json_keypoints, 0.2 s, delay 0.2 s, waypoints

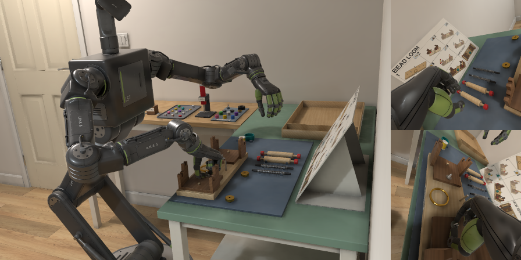R 422 -107 35, 0 1 -100, 49 87 1, 7, tips 18 30 107, 19 59 109, 7 45 65, -10 43 58, -22 41 53. L 547 193 172, 7 -15 -99, -80 58 -14, 24, tips 15 -27 124, 21 -66 125, 4 -66 125, -13 -67 122, -27 -69 109. Base. Camera 927 -1214 608, -41 85 -31, 91 41 -9
{"right": {"points": [422.2, -108.0, 154.9, 415.7, -118.9, 34.8, 429.0, -95.5, 35.0], "thumb": [17.6, 29.9, 107.4], "index": [18.8, 58.6, 108.7], "middle": [6.7, 44.9, 64.7], "ring": [-9.7, 42.6, 57.6], "little": [-21.9, 41.0, 52.6]}, "left": {"points": [538.6, 210.8, 290.7, 528.9, 206.0, 169.2, 564.4, 180.2, 175.4], "thumb": [15.0, -27.0, 124.4], "index": [20.9, -66.0, 125.0], "middle": [4.3, -66.4, 125.5], "ring": [-12.6, -67.0, 121.8], "little": [-27.1, -68.6, 109.5]}, "base": [0.0, 0.0, 0.000]}

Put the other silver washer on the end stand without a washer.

{"right": {"points": [422.3, -107.7, 153.7, 415.1, -119.5, 33.7, 428.9, -94.6, 33.7], "thumb": [17.6, 27.9, 107.9], "index": [18.4, 60.7, 108.8], "middle": [6.7, 44.7, 65.5], "ring": [-9.8, 42.8, 57.4], "little": [-21.7, 41.0, 52.6]}, "left": {"points": [539.0, 211.4, 290.4, 529.4, 206.5, 168.9, 564.7, 180.8, 175.1], "thumb": [15.0, -26.3, 124.2], "index": [20.9, -66.5, 125.0], "middle": [4.4, -67.1, 124.9], "ring": [-12.5, -66.3, 121.7], "little": [-27.1, -68.8, 109.5]}, "base": [0.2, -0.9, 0.000]}
